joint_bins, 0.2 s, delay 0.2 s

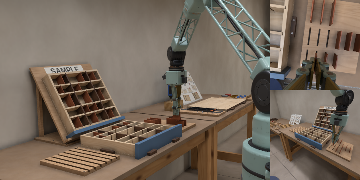R joints 39 45 91 0 44 -40, 695 -535 120, 0 0 -100, 3 -100 0, 3. Torso joints 149. Camera -177 1108 477, 58 -81 -12, -82 -58 -2

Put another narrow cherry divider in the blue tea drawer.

117 126 132 128 125 139 0 128
